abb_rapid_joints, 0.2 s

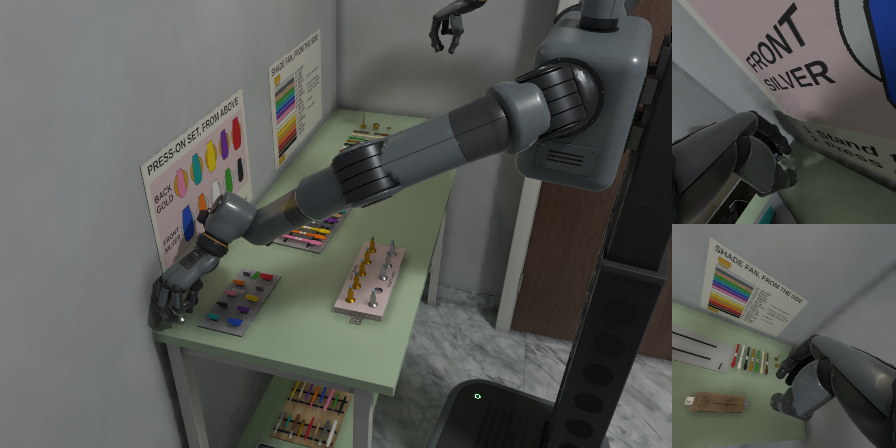R joints 76 133 -78 121 -83 50 -155, 437 -423 353, -1 0 -100, 97 -25 0, 22, tips 17 28 124, 25 66 125, 6 66 124, -13 40 66. L joints 59 50 -94 59 43 -66 121, 667 470 29, 5 16 -99, -30 -94 -17, 22, tips 17 -28 124, 25 -66 125, 6 -66 124, -13 -40 67. Torso joints 738. Base. Camera -5 1107 790, 38 -75 -54, -89 -45 0
T_ROB_R: MoveAbsJ [75.8,132.5,-78.1,120.9,-83.2,50.3,-154.8], vmax, fine, tool0;
T_ROB_R: g_MoveTo 21.6;
T_ROB_R: Set_thumb [16.8,27.8,123.6];
T_ROB_R: Set_index [25.2,65.8,124.7];
T_ROB_R: Set_middle [5.6,65.9,124.1];
T_ROB_R: Set_ring [-13.1,40.3,66.3];
T_ROB_L: MoveAbsJ [58.5,49.7,-94.5,58.9,42.8,-65.9,121.5], vmax, fine, tool0;
T_ROB_L: g_MoveTo 21.7;
T_ROB_L: Set_thumb [16.9,-27.9,123.5];
T_ROB_L: Set_index [25.2,-65.8,124.6];
T_ROB_L: Set_middle [5.6,-66.4,124.3];
T_ROB_L: Set_ring [-13.1,-40.4,66.6];
Set_torso [738.1];
Set_base [0.0,0.0,0.0];

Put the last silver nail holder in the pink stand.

T_ROB_R: g_MoveTo 21.9;
T_ROB_R: Set_thumb [17.0,26.9,123.6];
T_ROB_R: Set_index [25.3,65.8,124.7];
T_ROB_R: Set_middle [5.6,66.0,124.0];
T_ROB_R: Set_ring [-13.3,40.3,66.4];
T_ROB_L: MoveAbsJ [58.5,49.8,-94.5,58.9,42.7,-65.9,121.6], vmax, fine, tool0;
T_ROB_L: g_MoveTo 19.6;
T_ROB_L: Set_thumb [16.9,-30.3,123.5];
T_ROB_L: Set_index [25.3,-63.3,124.6];
T_ROB_L: Set_middle [5.6,-64.4,124.3];
T_ROB_L: Set_ring [-13.2,-40.1,66.6];
Set_base [0.1,0.0,0.0];
